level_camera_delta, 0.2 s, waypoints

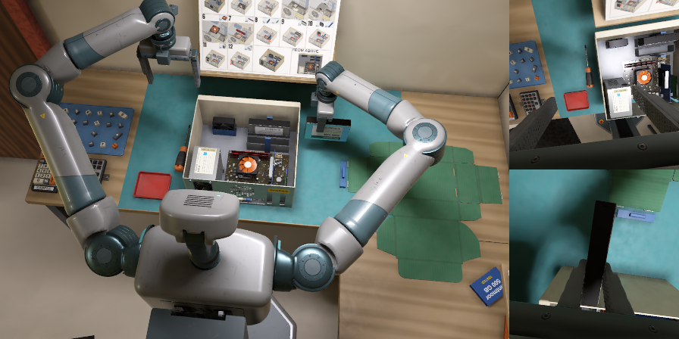R 206 1380 869, -1 100 0, -10 0 -100, 26. L -248 1132 869, 0 100 0, 100 0 -10, 128. Base. Camera 2401, -1 89 45, 100 1 0

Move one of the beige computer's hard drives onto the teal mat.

R500585499501500500474 L500500499500500500500 B499500499
